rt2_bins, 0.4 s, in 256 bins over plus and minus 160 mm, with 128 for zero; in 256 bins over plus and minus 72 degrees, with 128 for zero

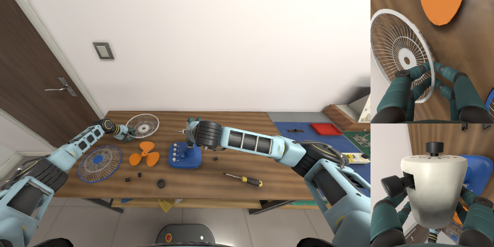R 498 -34 236, 65 14 -75, -76 2 -66, 81, tips 19 -46 131, 19 51 131, -19 51 132, -19 -47 132. L 627 352 34, 40 -24 -88, -76 45 -47, 0, tips 19 5 130, 19 -6 130, -19 -6 131, -19 6 130. Base. Head 0 47. Camera 135 2 680, 68 0 -73, 0 -100 0

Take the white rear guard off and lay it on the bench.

0 128 128 128 128 128 128 104 128 128 128 128 128 128 128 128 128 128 128 128 128 128 135 128 128 128 222 128 147 133 128 101 139 128 99 139 128 153 137 128 128 128 128 128
